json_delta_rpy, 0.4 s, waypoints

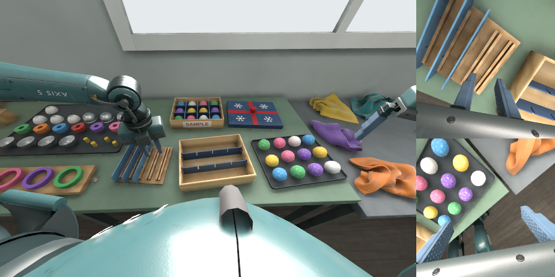R 372 -384 213, -1 0 -100, -35 -94 0, 110. L 357 230 91, 0 0 -100, 43 -90 0, 31. Base. Head 8 48. Camera 107 11 460, 66 9 -74, 14 -99 0

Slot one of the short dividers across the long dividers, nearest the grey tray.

{"right": {"position": {"x": -0.1, "y": -0.5, "z": 0.0}}, "left": {"position": {"x": -1.1, "y": 51.4, "z": 1.6}, "rotation": {"roll": 0.2, "pitch": 0.1, "yaw": -20.5}}, "base": {"forward": -0.1, "left": 0.1, "turn_left": 0.0}}
